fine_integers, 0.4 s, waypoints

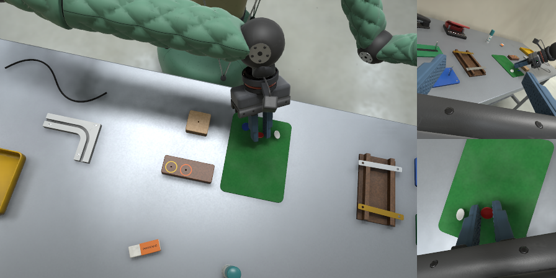R 739 199 35, 48 27 -84, 49 -87 0, 18. L 587 656 164, 75 -66 -7, -63 -74 25, 110. Camera 1010 85 700, -33 1 -94, -19 98 7
73852,19922,3476,-27885,-7327,-8279,1805,58710,65609,16413,18709,-4482,15845,11000

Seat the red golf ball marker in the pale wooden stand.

73550,12893,6458,-29408,-7619,-4266,1327,58733,65604,16420,18714,-4481,15848,11000
